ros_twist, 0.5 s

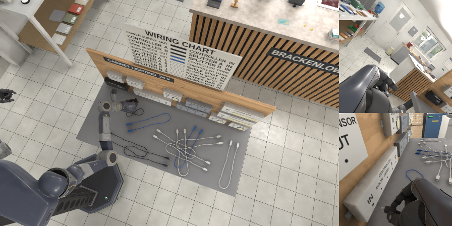R 665 -268 87, 65 0 -76, 0 -100 0, 1, tips 17 36 124, 16 58 125, 6 45 63, -10 43 55, -22 42 51. L 398 447 179, 34 -93 -14, -94 -34 0, 18, tips 15 -24 124, 15 -70 126, 6 -43 75, -10 -40 66, -22 -39 59. Base. Camera 258 -663 1402, 29 10 -95, 34 -94 0

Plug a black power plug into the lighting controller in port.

right_twist: {linear: {x: 0.026, y: -0.004, z: -0.001}, angular: {x: 0.00, y: 0.00, z: -0.02}}
right_gripper: {position: 0.000}
right_thumb: {thumb_x: 0.000, thumb_y: 0.000, thumb_z: 0.000}
right_index: {index_x: 0.000, index_y: 0.000, index_z: 0.000}
right_middle: {middle_x: 0.000, middle_y: 0.000, middle_z: 0.000}
right_ring: {ring_x: 0.000, ring_y: 0.000, ring_z: 0.000}
right_little: {little_x: 0.000, little_y: 0.000, little_z: 0.000}
left_twist: {linear: {x: 0.001, y: 0.000, z: 0.000}, angular: {x: 0.00, y: 0.00, z: 0.00}}
left_gripper: {position: 0.018}
left_thumb: {thumb_x: 0.000, thumb_y: 0.000, thumb_z: 0.000}
left_index: {index_x: 0.000, index_y: 0.000, index_z: 0.000}
left_middle: {middle_x: 0.000, middle_y: 0.000, middle_z: 0.000}
left_ring: {ring_x: 0.000, ring_y: 0.000, ring_z: 0.000}
left_little: {little_x: 0.000, little_y: 0.000, little_z: 0.000}
cmd_vel: {linear: {x: 0.000, y: 0.000}, angular: {z: 0.000}}
